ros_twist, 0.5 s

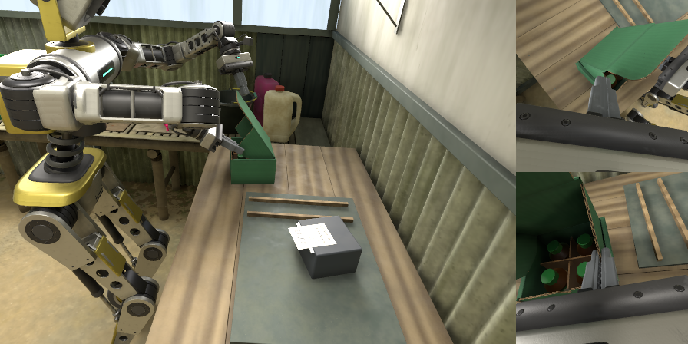R 445 48 120, 86 0 -51, -1 -100 -1, 2. L 466 219 248, 34 -48 -81, -82 -58 0, 0. Base. Camera 403 -837 581, 10 85 -52, 100 -8 5

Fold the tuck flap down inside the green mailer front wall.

right_twist: {linear: {x: 0.000, y: 0.000, z: 0.001}, angular: {x: 0.01, y: -0.01, z: 0.00}}
right_gripper: {position: 0.000}
left_twist: {linear: {x: 0.002, y: -0.126, z: 0.044}, angular: {x: 0.00, y: 0.00, z: 0.14}}
left_gripper: {position: 0.000}
cmd_vel: {linear: {x: 0.000, y: 0.000}, angular: {z: 0.000}}
